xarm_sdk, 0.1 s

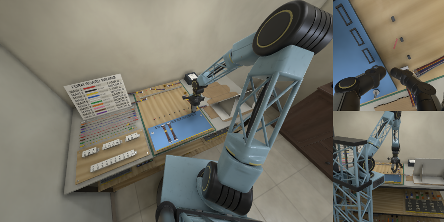R 617 59 61, -2 0 -100, 100 1 -2, 8, tips 0 -17 176, 30 125 157, 0 14 178, -30 125 157. Base. Head 7 54. Camera 13 212 827, 59 7 -81, 12 -99 0
arm.set_servo_cartesian([616.9, 58.6, 61.4, -179.0, 0.2, 90.3])
arm.set_gripper_position(44)
arm.move_thumb(0.0, -16.9, 175.7)
arm.move_index(30.3, 124.5, 156.7)
arm.move_middle(0.0, 14.2, 177.9)
arm.move_ring(-30.3, 124.6, 156.8)
base.move(0.0, 0.0, 0.0)
head.move(6.8, 53.7)

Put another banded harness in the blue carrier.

arm.set_servo_cartesian([657.6, 22.1, 60.3, -179.0, 0.2, 102.3])
arm.move_thumb(0.0, -16.4, 175.7)
arm.move_index(30.3, 124.8, 156.5)
arm.move_middle(0.0, 13.9, 178.0)
arm.move_ring(-30.3, 124.3, 157.3)
base.move(0.1, 0.0, 0.0)
